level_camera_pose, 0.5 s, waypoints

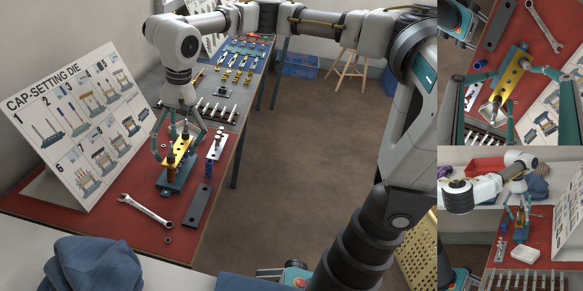R -64 511 651, 0 100 0, -97 0 25, 90, tips 0 -38 199, 51 29 200, -50 29 199. Base. Camera 597, 6 60 80, 100 -9 0
R484628413500600500403500525090t500500500i500500500m500500500 B500500500

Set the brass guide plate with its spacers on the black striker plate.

R484628413500600500403500525034t500530494i470483497m529483497
